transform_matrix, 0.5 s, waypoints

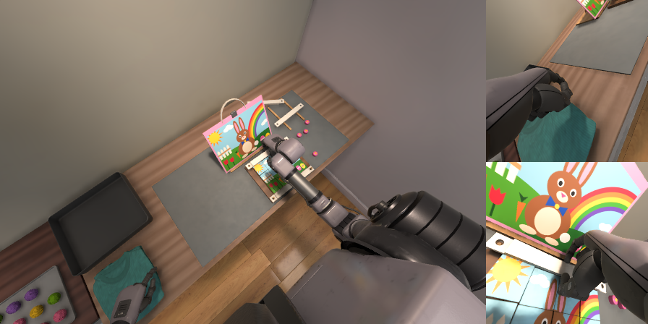R 401 -357 49, -2 -2 -100, 97 -23 -2, 11, tips 15 27 109, 22 61 110, 5 45 62, -12 43 55, -28 40 51. L 259 329 94, -1 0 -100, -85 53 1, 0, tips 33 -78 94, 26 -110 122, 5 -40 64, -11 -37 58, -27 -36 54. Base. Head -39 69. Camera 203 -36 827, 28 -23 -93, -63 -77 0
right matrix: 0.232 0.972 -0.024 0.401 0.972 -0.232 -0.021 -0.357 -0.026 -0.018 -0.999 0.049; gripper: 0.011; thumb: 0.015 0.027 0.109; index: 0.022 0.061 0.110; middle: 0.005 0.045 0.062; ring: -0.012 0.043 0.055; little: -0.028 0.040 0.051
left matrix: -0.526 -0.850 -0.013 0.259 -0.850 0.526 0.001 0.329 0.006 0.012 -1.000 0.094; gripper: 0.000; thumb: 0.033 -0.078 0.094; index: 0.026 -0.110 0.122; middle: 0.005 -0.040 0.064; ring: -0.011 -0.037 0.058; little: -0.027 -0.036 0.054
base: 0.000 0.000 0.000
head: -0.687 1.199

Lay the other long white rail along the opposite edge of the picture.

right matrix: 0.224 0.954 -0.197 0.402 0.973 -0.231 -0.009 -0.357 -0.054 -0.190 -0.980 0.037; gripper: 0.000; thumb: 0.016 0.039 0.105; index: 0.021 0.050 0.105; ring: -0.012 0.043 0.056; little: -0.027 0.040 0.050
left matrix: -0.526 -0.850 -0.013 0.260 -0.850 0.526 0.001 0.329 0.006 0.011 -1.000 0.094; thumb: 0.032 -0.079 0.094; index: 0.027 -0.109 0.122; ring: -0.011 -0.037 0.059; little: -0.027 -0.036 0.055
